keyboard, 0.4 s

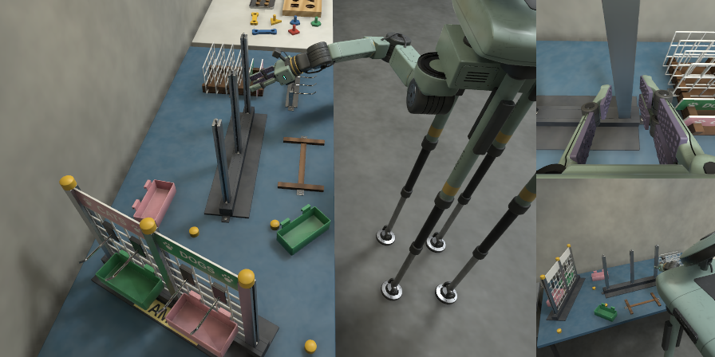R -45 763 1126, -86 50 10, 11 -1 99, 36. Base. Camera 931, 0 75 66, 100 0 0

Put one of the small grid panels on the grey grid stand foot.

> d28 r26 w43 i17 q12 l6 x21
